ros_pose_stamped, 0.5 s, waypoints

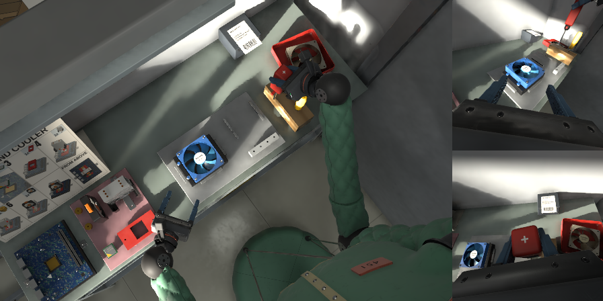R 663 -213 1084, 71 22 -67, 30 -96 -1, 42. L 498 220 946, 63 -68 -38, -74 -67 0, 80. Base. Camera 330 166 2135, 19 -12 -97, -50 -87 0
right_pose: {position: {x: 0.6626, y: -0.2127, z: 1.0842}, orientation: {x: -0.904, y: -0.135, z: -0.400, w: 0.064}}
right_gripper: {position: 0.0418}
left_pose: {position: {x: 0.4985, y: 0.2197, z: 0.9461}, orientation: {x: 0.758, y: -0.336, z: 0.512, w: 0.224}}
left_gripper: {position: 0.0803}
base: {forward: 0.0000, left: 0.0000, turn_left: 0.000}

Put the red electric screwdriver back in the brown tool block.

right_pose: {position: {x: 0.6796, y: -0.2627, z: 1.0615}, orientation: {x: -0.912, y: -0.074, z: -0.402, w: 0.033}}
right_gripper: {position: 0.0315}
left_pose: {position: {x: 0.4983, y: 0.2204, z: 0.9457}, orientation: {x: 0.758, y: -0.336, z: 0.512, w: 0.224}}
base: {forward: 0.0000, left: 0.0006, turn_left: 0.000}
